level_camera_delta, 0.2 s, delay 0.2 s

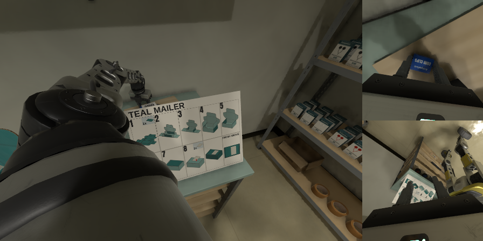R 434 247 -25, -31 88 37, -35 26 -90, 50. L -220 516 676, 4 99 17, 98 0 -22, 52. Base. Head 55 43. Camera 541, 0 68 73, 100 0 0

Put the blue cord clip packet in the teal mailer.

L501456500500500500490 E499500
